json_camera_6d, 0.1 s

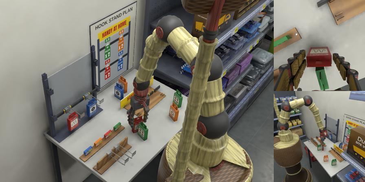R 7 165 1890, -6 75 66, 90 -25 37, 69. Camera 1447, 6 -75 -66
{"arm": {"position": [0.007, 0.165, 1.890], "rotation": [-0.441, -0.613, 0.656, 0.896, -0.254, 0.365], "gripper": 0.069}}

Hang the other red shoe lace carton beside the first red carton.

{"arm": {"position": [0.007, 0.166, 1.890], "rotation": [-0.441, -0.613, 0.656, 0.896, -0.254, 0.365], "gripper": 0.055}}
